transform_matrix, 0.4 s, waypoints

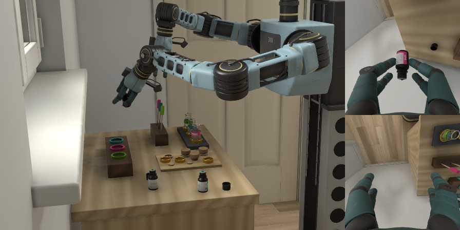R 468 -233 201, 17 -2 -99, 9 100 0, 112, tips 19 -66 131, 19 66 131, -19 66 131, -19 -66 131. L 622 -54 148, 46 -54 -70, 29 84 -46, 21, tips 18 18 131, 19 -19 131, -19 -29 131, -19 29 131. Base. Camera 684 1572 522, -14 -95 -26, -99 15 -3
right matrix: -0.982 0.085 0.170 0.468 0.084 0.996 -0.015 -0.233 -0.171 -0.001 -0.985 0.201; gripper: 0.112; thumb: 0.019 -0.066 0.131; index: 0.019 0.066 0.131; middle: -0.019 0.066 0.131; ring: -0.019 -0.066 0.131
left matrix: -0.838 0.294 0.459 0.622 -0.003 0.840 -0.543 -0.054 -0.545 -0.457 -0.703 0.148; gripper: 0.021; thumb: 0.018 0.018 0.131; index: 0.019 -0.019 0.131; middle: -0.019 -0.029 0.131; ring: -0.019 0.029 0.131
base: 0.000 0.000 0.000

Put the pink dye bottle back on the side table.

right matrix: -0.983 0.078 0.168 0.468 0.077 0.997 -0.013 -0.233 -0.169 0.000 -0.986 0.202
left matrix: -0.614 0.591 0.523 0.679 0.421 0.806 -0.416 -0.082 -0.667 -0.035 -0.744 0.066; gripper: 0.007; thumb: 0.018 0.012 0.129; index: 0.019 -0.009 0.127
